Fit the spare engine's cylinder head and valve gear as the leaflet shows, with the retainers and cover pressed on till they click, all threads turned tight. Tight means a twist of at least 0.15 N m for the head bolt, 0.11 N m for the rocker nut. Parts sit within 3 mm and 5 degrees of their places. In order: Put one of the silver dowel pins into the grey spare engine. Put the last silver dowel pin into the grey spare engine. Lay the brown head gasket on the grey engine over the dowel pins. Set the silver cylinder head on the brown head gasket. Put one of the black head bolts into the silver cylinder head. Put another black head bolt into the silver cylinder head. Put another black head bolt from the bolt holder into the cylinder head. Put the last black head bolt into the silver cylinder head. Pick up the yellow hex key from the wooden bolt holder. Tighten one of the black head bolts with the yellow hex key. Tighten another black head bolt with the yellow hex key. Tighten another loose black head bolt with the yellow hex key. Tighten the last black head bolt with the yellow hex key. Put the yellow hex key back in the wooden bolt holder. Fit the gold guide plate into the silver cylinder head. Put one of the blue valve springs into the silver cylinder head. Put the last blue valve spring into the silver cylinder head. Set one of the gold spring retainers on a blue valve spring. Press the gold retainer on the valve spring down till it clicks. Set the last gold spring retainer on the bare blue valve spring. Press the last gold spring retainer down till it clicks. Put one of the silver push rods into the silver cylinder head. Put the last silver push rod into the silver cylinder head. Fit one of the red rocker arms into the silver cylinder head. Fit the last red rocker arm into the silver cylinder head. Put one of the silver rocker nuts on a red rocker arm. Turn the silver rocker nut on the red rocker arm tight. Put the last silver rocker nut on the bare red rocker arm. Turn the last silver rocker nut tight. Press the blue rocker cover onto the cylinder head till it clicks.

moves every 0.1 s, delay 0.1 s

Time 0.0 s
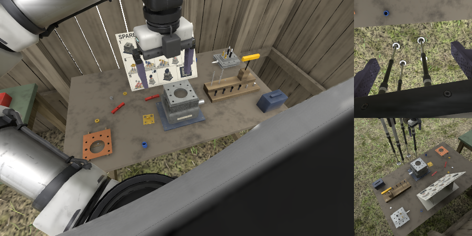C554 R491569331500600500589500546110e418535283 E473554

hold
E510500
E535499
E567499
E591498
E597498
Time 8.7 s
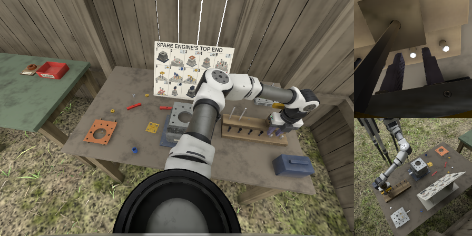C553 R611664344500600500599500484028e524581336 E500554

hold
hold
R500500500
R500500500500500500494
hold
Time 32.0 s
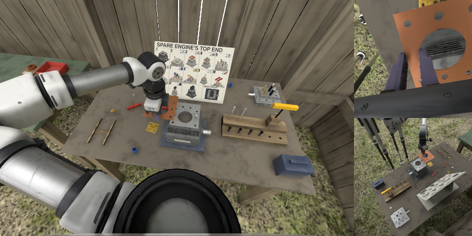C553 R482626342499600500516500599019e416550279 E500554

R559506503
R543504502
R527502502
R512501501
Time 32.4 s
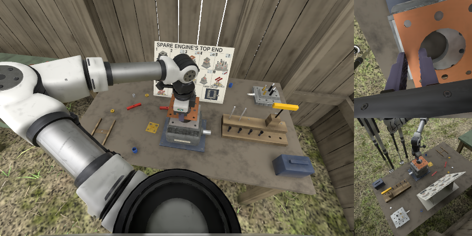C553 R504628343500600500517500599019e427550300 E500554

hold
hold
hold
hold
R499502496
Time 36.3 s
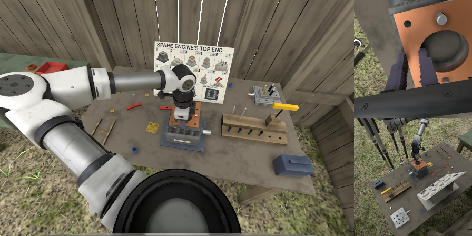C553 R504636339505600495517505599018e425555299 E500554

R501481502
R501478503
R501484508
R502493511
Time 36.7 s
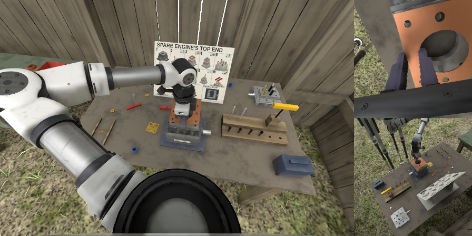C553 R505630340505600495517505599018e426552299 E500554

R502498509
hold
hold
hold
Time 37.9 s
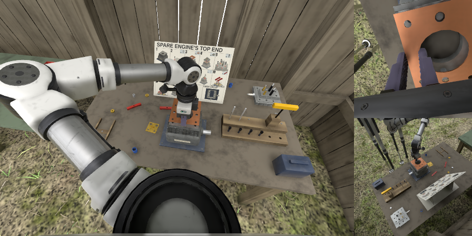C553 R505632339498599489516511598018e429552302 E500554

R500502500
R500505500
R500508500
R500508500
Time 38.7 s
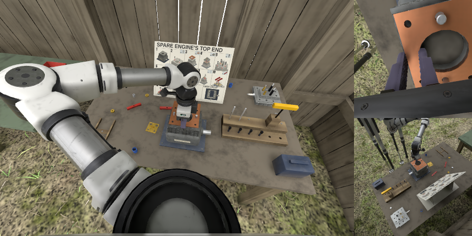C553 R504636339498599489516511598018e429554304 E500554

R500501500
hold
hold
R500502500500500500510
R500502500500500500508
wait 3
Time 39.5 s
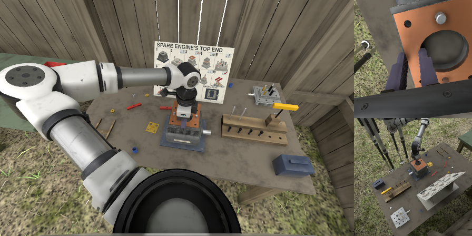C553 R504636339498599489516511598028e429554304 E500554

hold
R500497500
R500491500
R500483500
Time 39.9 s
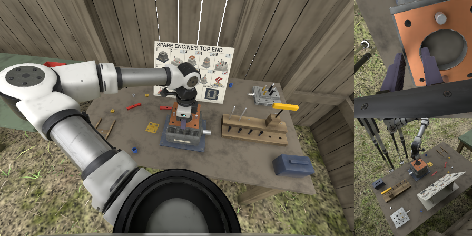C553 R504635339498599489516511598026e429553303 E500554

R500474500
R500472500
R500477500
R500487500
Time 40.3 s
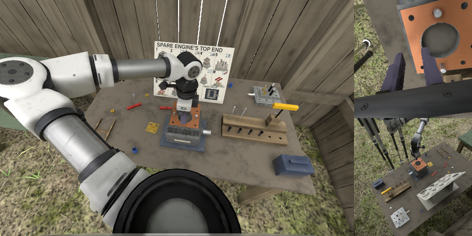C553 R504626339498599489516511598026e429549301 E500554

R500494500
hold
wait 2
B500499500
B501495500
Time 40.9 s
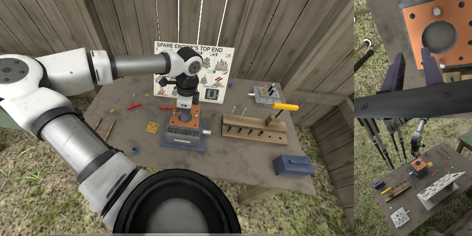C553 R504624339498599489516511598026e429548301 E500554

B501490500
B502483500
B503478500
B504472500
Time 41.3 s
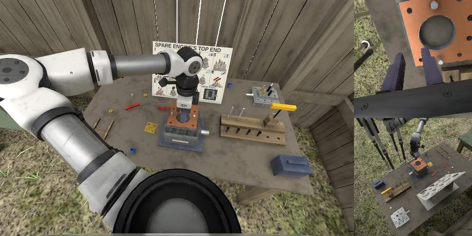C553 R505624339498599489516511598026e430548301 E500554

B505468500
B505464500
B505461500
B505458500
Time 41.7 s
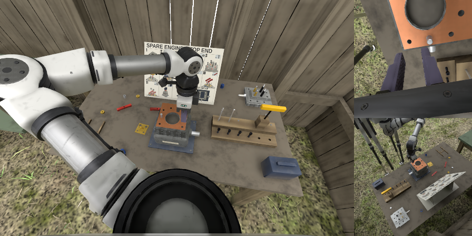C553 R504624339498599489516511598026e431548301 E500554

B506456500
B507454500
B507453500
B506454500
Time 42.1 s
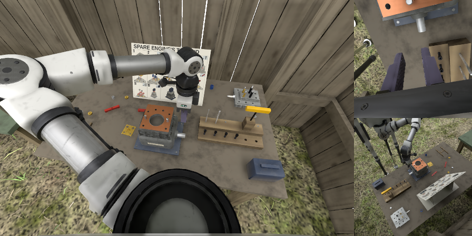C553 R504624339498599489516511598026e431548301 E500554

B506455500
B506457500
B506459500
B505463500
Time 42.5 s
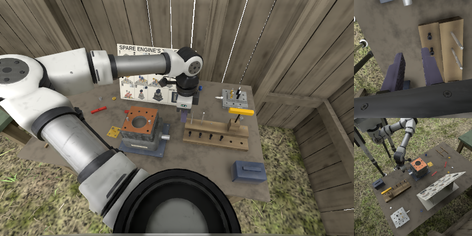C553 R504624339498599489516511598026e431548301 E500554

B504467500
B504471500
B503476500
B503481500
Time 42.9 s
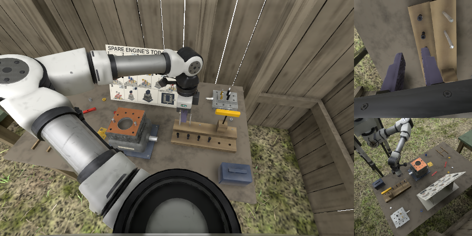C553 R504624339498599489516511598026e430548301 E500554

B502487500
B501493500
hold
hold
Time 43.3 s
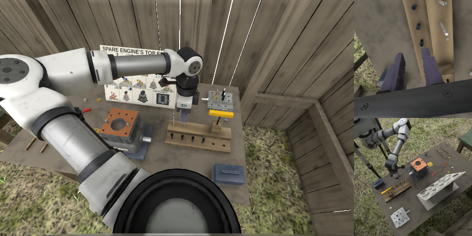C553 R504624339498599489516511598026e428548301 E500554

hold
hold
hold
R502501506500500500540
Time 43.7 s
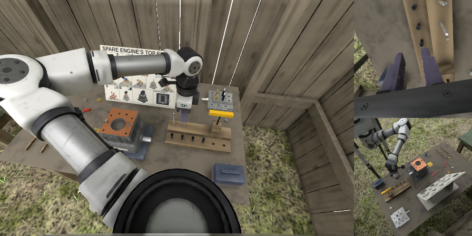C553 R504624339498599489516511598026e429548301 E500554

R505502513
R511505527501500500500
R515508538
R521510550502500499500
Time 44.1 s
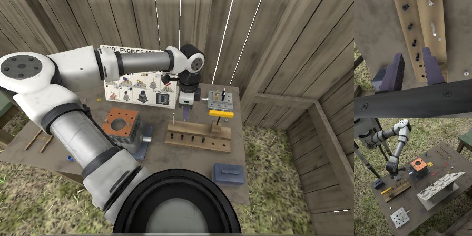C553 R507625346498599489516511598036e431549305 E500554

R525511555503500499500
R530512556
R534514554503500500500
R539515551503500500500
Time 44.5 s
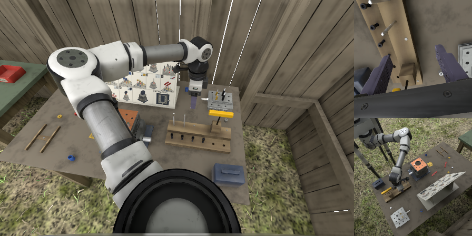C553 R519631371499600492516508598066e448556322 E500554

R543515548503500499500
R547516544503500499500
R550516540503500499500
R554517535503500500500
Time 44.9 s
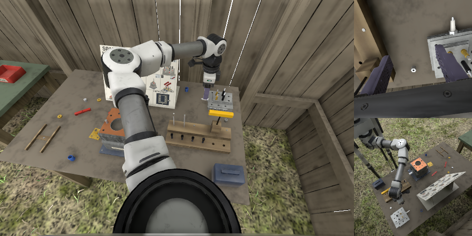C553 R537637388500600495516505599066e468563334 E500554

R555517531503500500500
R552515526503500499500
R545513521503500499500
R532510514
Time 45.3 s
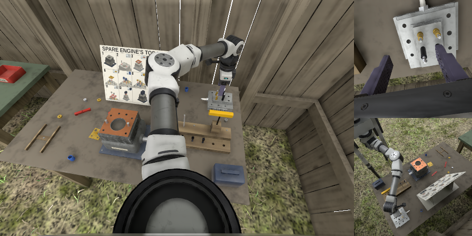C553 R557643399500600498516502599066e491570340 E500554

R521506509502500500500
R509503505
hold
R500500500
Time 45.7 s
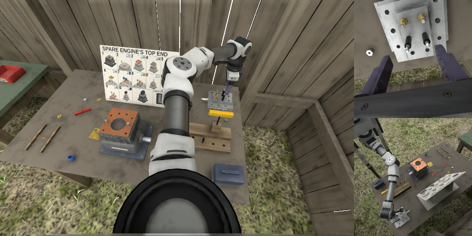C553 R562645402500600500516500599066e498572340 E500554

hold
hold
R499504502
R498510504
R498519506
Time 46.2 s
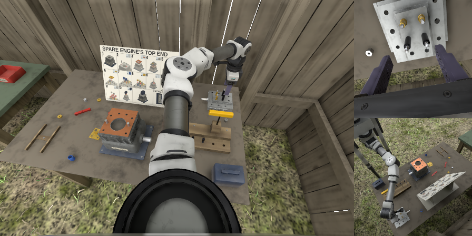C553 R562647403500600500516500599066e498573340 E500554

R498526507
R499530504
R499530502
R499524500
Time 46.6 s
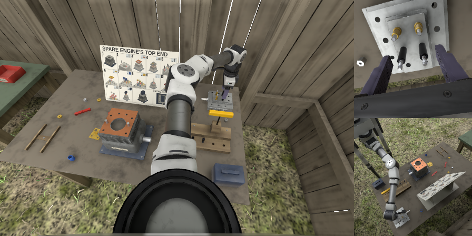C553 R561657404500600500516500599066e501580340 E500554

R500516500
R500508500
hold
hold
